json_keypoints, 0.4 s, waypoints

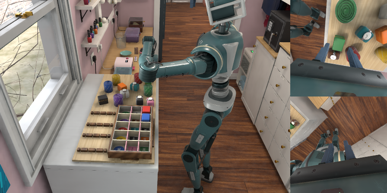R 290 -251 425, 1 0 -100, -1 -100 0, 30. L 386 196 104, 0 0 -100, 92 40 0, 54. Base. Camera -217 1388 843, 39 -73 -56, -89 -47 0
{"right": {"points": [289.2, -251.2, 545.3, 290.2, -225.4, 425.4, 289.7, -275.9, 425.2]}, "left": {"points": [386.9, 195.9, 224.3, 420.5, 210.4, 104.1, 352.3, 180.9, 104.4]}, "base": [0.0, 0.0, 0.000]}

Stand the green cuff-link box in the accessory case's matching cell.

{"right": {"points": [288.6, -250.8, 545.6, 289.6, -225.0, 425.8, 289.1, -275.4, 425.5]}, "left": {"points": [390.5, 189.9, 220.3, 424.7, 203.3, 100.2, 356.3, 174.2, 100.4]}, "base": [-0.2, 0.2, 0.000]}
